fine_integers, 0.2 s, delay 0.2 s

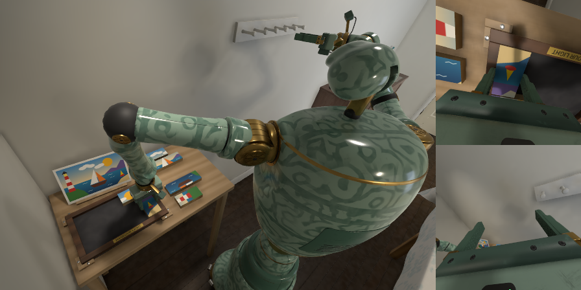R 441 -1 627, 54 84 -7, 82 -55 -16, 110. L 145 556 33, 0 0 -100, -55 83 0, 54. Camera -378 422 827, 73 -16 -66, -11 -99 11
44070,-122,62655,-17115,-7568,-14657,11000,14506,55573,3275,-9086,30021,45,5371

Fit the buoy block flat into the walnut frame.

44078,-136,62658,-17115,-7567,-14656,11000,14522,55485,3137,-9099,30024,32,6971
